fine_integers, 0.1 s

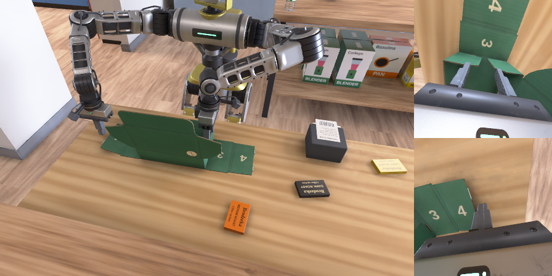R 474 -304 39, 0 0 -100, 10 -100 0, 0. L 423 107 91, 1 0 -100, 100 9 1, 56. Base. Camera 1070 308 711, -69 -22 -68, -31 95 0
47438,-30433,3928,31339,1531,25,0,42309,10745,9105,21139,23129,92,5626,0,0,0

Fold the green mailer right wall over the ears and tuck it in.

47531,-30401,2128,31319,1543,57,0,42142,10858,8199,21185,23145,50,5704,-11,-6,-3
